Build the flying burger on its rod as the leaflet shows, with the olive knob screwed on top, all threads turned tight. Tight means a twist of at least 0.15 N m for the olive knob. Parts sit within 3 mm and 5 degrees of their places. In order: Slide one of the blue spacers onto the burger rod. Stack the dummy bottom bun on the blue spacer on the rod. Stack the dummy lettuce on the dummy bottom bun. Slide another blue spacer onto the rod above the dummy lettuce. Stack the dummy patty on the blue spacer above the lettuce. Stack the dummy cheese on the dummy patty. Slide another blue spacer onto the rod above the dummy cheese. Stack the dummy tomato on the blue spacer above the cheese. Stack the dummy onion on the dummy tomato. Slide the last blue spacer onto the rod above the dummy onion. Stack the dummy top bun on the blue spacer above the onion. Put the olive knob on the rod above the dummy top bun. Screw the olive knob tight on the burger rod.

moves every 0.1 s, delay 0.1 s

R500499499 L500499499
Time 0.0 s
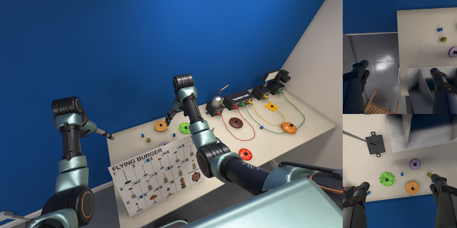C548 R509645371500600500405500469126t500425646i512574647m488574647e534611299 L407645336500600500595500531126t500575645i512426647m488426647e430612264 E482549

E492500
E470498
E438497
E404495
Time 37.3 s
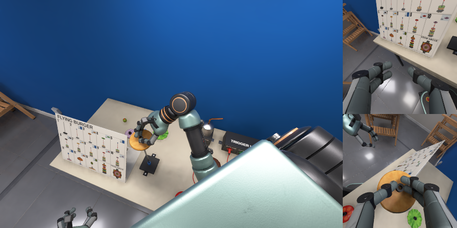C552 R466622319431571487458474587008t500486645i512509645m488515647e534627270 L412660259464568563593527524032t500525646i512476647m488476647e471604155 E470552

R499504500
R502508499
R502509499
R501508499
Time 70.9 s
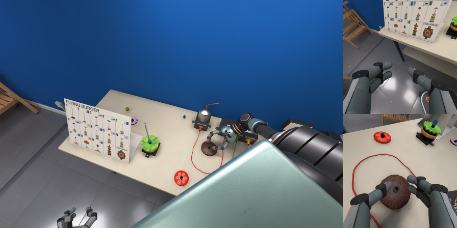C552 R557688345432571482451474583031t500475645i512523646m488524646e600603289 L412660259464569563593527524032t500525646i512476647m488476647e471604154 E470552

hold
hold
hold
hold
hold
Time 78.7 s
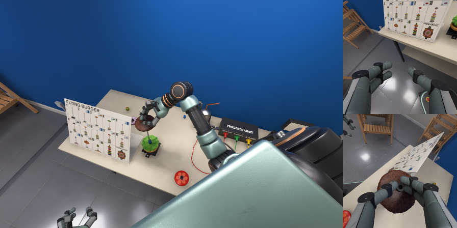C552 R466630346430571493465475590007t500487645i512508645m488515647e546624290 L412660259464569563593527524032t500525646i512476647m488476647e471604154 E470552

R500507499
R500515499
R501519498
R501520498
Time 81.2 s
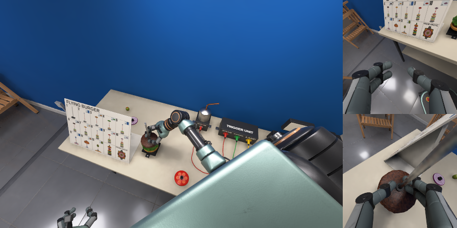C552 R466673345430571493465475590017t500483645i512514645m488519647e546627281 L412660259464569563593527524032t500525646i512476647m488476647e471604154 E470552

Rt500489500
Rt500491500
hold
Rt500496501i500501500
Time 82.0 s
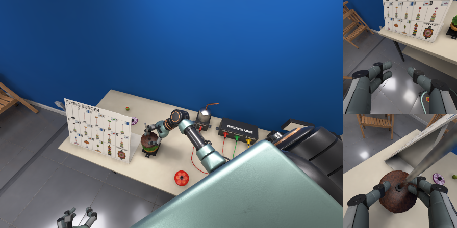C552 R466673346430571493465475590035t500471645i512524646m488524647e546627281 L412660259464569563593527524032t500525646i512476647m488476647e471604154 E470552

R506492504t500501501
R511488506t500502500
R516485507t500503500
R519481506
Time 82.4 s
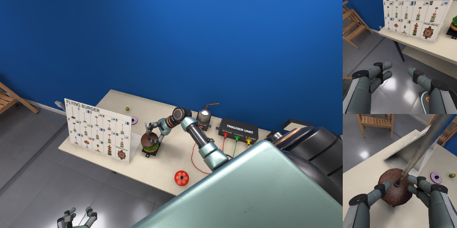C552 R470669348430571493465475590034t500472646i512524646m488524647e549626282 L412660259464569563593527524032t500525646i512476647m488476647e471604154 E470552

R521479505500499500500t500502500
R521485501500492499500
R521493495500485499500
R530496488501480498500
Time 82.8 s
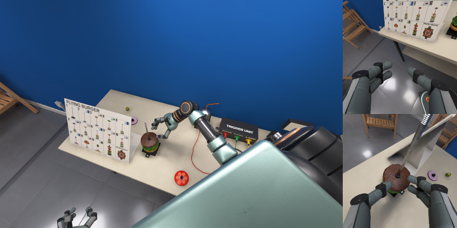C552 R478662349432572487458475587032t500475646i512524646m488524647e557625287 L412660259464568563593527524032t500525646i512476647m488476647e471604154 E470552

R542497482501476498500
R548498479501476497500
R549499480501478497500
R551500479501478498500
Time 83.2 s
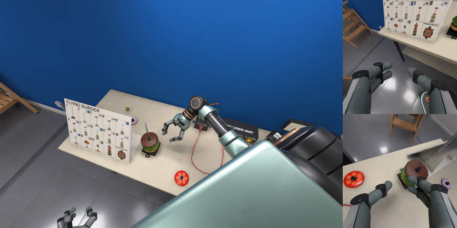C552 R496662341442575467431476568032t500475646i512524646m488524647e568621291 L412660259464569563593527524032t500525646i512476647m488476647e471604154 E470552

R550501480501479498500
R550502482502479498500
R550503483502479498500
R551504483501478498500
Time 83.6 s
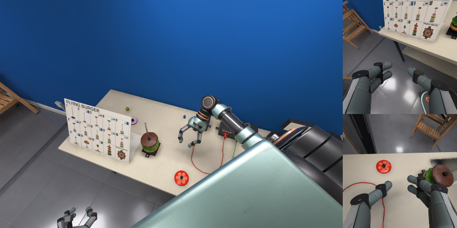C552 R519663333457577453412476542032t500475646i512524646m488524647e582615292 L412660259464569563593527524032t500525646i512476647m488476647e471604154 E470552

R550505484501478498500
R551507485502478499500
R550507486501478499500
R550508487501477499500
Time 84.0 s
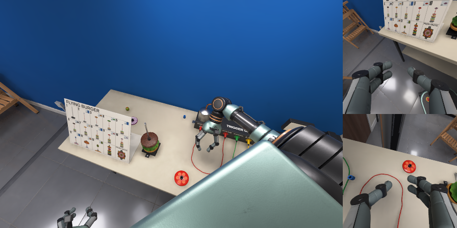C552 R542666327475579444403477511032t500475646i512524646m488524647e594607291 L412660259464569563593527524032t500525646i512476647m488476647e471604154 E470552

R550509489501477499500
R550510489501476500500
R550510490500476500500
R551511492500475499500
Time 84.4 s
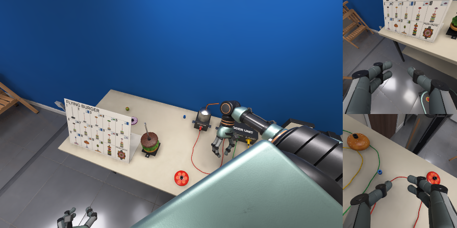C552 R564670322496580440405477477032t500475646i512524646m488524647e601601290 L412660259464569563593527524032t500525646i512476647m488476647e471604154 E470552

R551511493500474499500
R550512494500474500500
R549512495499474500500
R550513495499474499500
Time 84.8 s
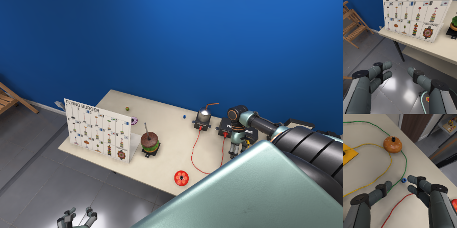C552 R587675320519579442421477443032t500475646i512524646m488524647e606596288 L412660259464569563593527524032t500525646i512476647m488476647e471604154 E470552

R550513496499474499500
R550513497498473498500
R550513497498472498500
R549513498498471498500
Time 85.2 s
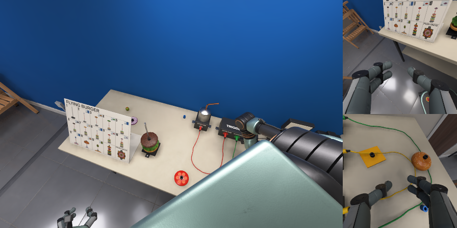C552 R610682319542577452449476417032t500475646i512524646m488524647e609594285 L412660259464569563593527524032t500525646i512476647m488476647e471604154 E470552

R550513498499471497500
R551513498499469497500
R550512498499468497500
R544510498499469496500
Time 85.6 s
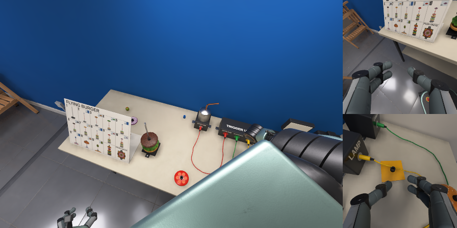C552 R633688319561574474489475404032t500475646i512524646m488524647e613590280 L412660259464568563593527524032t500525646i512476647m488476647e471604154 E470552

R538508497500470496500
R524505497500476498500
R512503498500483499500
R503501499501491500500
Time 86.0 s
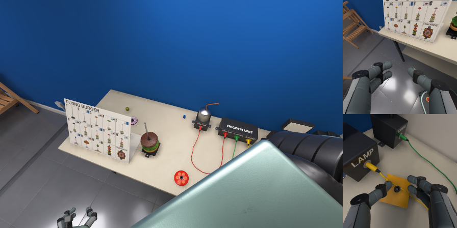C552 R647691319570572499526474407032t500475646i512524646m488524647e616586273 L412660259464568563593527524032t500525646i512476647m488476647e471604154 E470552

R500499499501497500500
hold
hold
hold
hold
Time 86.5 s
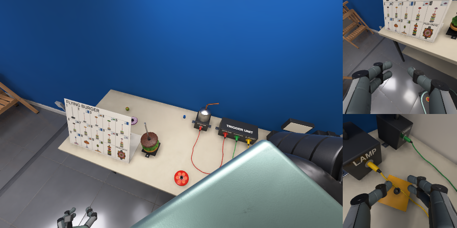C552 R648691319570572503530475408032t500475646i512524646m488524647e617585272 L412660259464568563593527524032t500525646i512476647m488476647e471604154 E470552

R498499500
hold
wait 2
R498505500t500502500i500499500m500499500
R497512500t500505498i500497499m500497499
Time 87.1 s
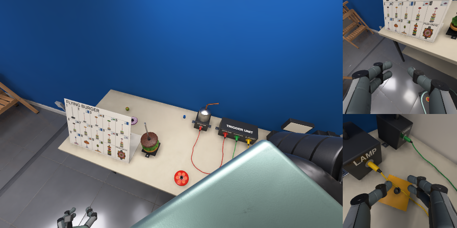C552 R648691319570572503530475408032t500475646i512524646m488524647e617585272 L412660259464568563593527524032t500525646i512476647m488476647e471604154 E470552

R497514500t500501500i500499500m500499500
R498512499500499500500t500504499i500497499m500497499
R499510499t500501501i500498501m500498501
R499508499t500501500i500499500m500499500
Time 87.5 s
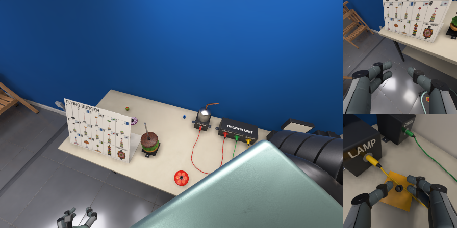C552 R647697319570572503531475408027t500478645i512522646m488522646e613592269 L412660259464568563593527524032t500525646i512476647m488476647e471604154 E470552

R499504500t500504499i500497500m500497500
R499501500t500500501i500499500m500499500
Rt500499500
hold
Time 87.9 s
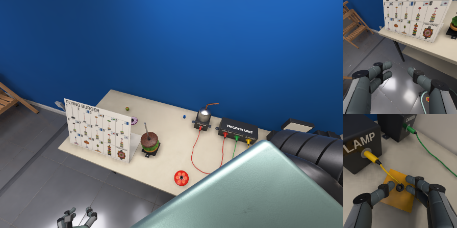C552 R647700319570572504531475408022t500481645i512520646m488520646e611595268 L412660259464568563593527524032t500525646i512476647m488476647e471604154 E470552

Rt500504500i500497500m500496500
R499500499i500496500
R499501499i500496500m500495500
R499502500t500505500i500496500m500495500
R499502500i500496500m500495500
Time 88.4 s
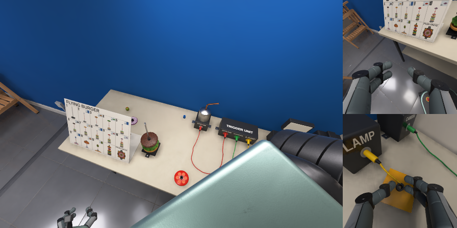C552 R647700319570572504531475408016t500483645i512517646m488516646e611595268 L412660259464568563593527524032t500525646i512476647m488476647e471604154 E470552

R499502499t500501500i500500501m500499500
Rt500502499i500499499m500496498
Rt500503499i500498499m500495498
Rt500504499i500496499m500493498
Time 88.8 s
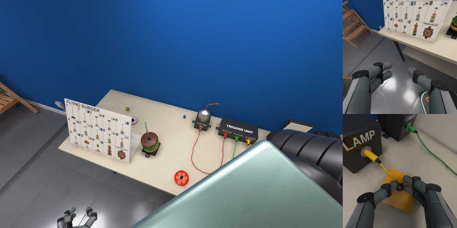C552 R647701319570571504531475408011t500486645i512514646m488516647e611596268 L412660259464568563593527524032t500525646i512476647m488476647e471604154 E470552

hold
Rm500494499
R500500499
R499500500
R498497501
R494495502
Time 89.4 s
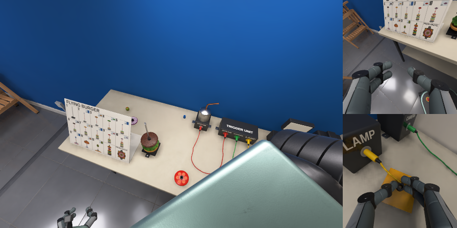C552 R647700319570572504531475408009t500487645i512510646m488515647e611596268 L412660259464568563593527524032t500525646i512476647m488476647e471604154 E470552

R489493504m500493498
R484493506t500503499i500501500m500495498
R481494507
R479494508
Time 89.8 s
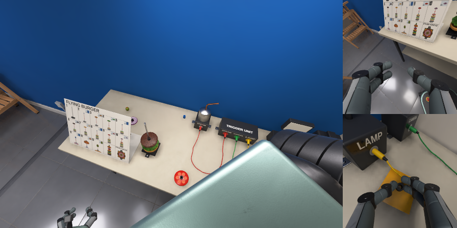C552 R641698321570572504531475408009t500486645i512511646m488515647e611596269 L412660259464568563593527524032t500525646i512476647m488476647e471604154 E470552

R482491507
R486488505
R493491502
R498496500
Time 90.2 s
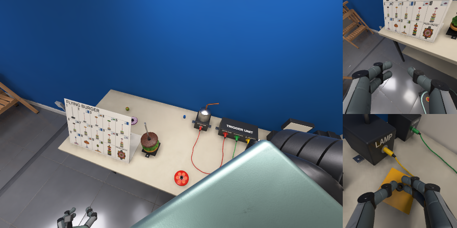C552 R635694324570572504531475408009t500486645i512511646m488515647e611595269 L412660259464568563593527524032t500525646i512476647m488476647e471604154 E470552

hold
hold
R498499500503501500500
R497499500508503500500
R494498500512505501500
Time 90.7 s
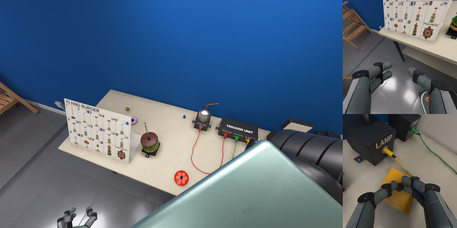C552 R635694324570572504530476408009t500486645i512511646m488515647e612594269 L412660259464568563593527524032t500525646i512476647m488476647e471604154 E470552

R492496501515505502500
R489495502517506503500
R486495503518507503500
R483494504517507504500
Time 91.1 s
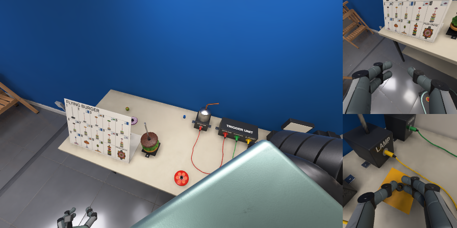C552 R632693325568572514523497403009t500486645i512511646m488515647e613593267 L412660259464568563593527524032t500525646i512476647m488476647e471604154 E470552

R481493505517506505500
R480493505517506506500
R480493505516507507500
R479492506516507507500
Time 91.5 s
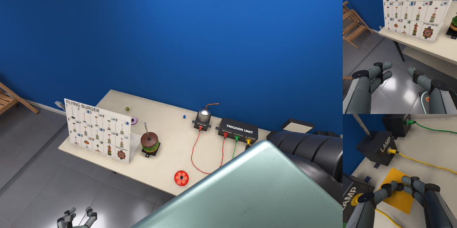C552 R624691327565572526513523404009t500486645i512511646m488515647e614592264 L412660259464568563593527524032t500525646i512476647m488476647e471604154 E470552

R478492506516506507500
R477491506516506508500
R477491506515506509500
R476490506515506511500
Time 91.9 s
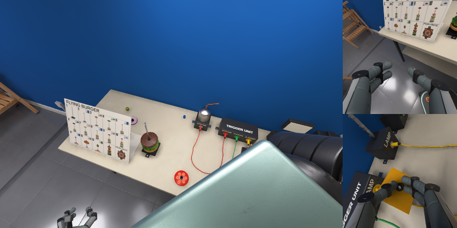C552 R614687330559571538498549413009t500486645i512511646m488515647e614591261 L412660259464568563593527524032t500525646i512476647m488476647e471604154 E470552

R475490506514506511500
R475489507513506511500
R475489507513506512500
R475489506513506513500
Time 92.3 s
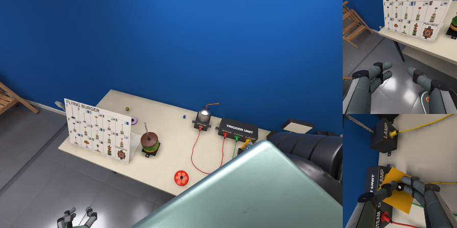C552 R605684333552572547483562424009t500486645i512511646m488515647e614590260 L412660259464568563593527524032t500525646i512476647m488476647e471604154 E470552

R475489506512507513500
R475489506511506513500
R474488507511506514500
R474487506510506515500
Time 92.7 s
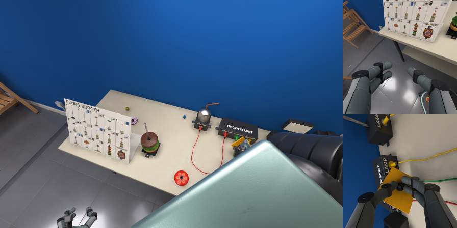C552 R594679336543572555463570439009t500486645i512511646m488515647e614590259 L412660259464568563593527524032t500525646i512476647m488476647e471604154 E470552

R474487506510506515500
R474487506509506515500
R474488506508506515500
R473487506508506516500
